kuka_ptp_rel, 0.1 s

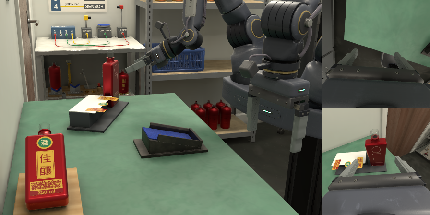R joints -5 29 -6 137 -130 64 155, 455 -323 979, 68 -57 -47, -64 -77 0, 110. L joints 11 29 -10 82 -16 63 -13, 495 394 988, 0 0 -100, 0 -100 0, 110. Torso joints 539. Base. Camera 1059 929 1291, -47 -82 -32, -87 49 2

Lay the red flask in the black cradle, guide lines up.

R: PTP_REL {A1 0.09, A2 0.18, A3 -0.02, A4 -0.02, A5 -0.16, A6 0.06, A7 0.17}
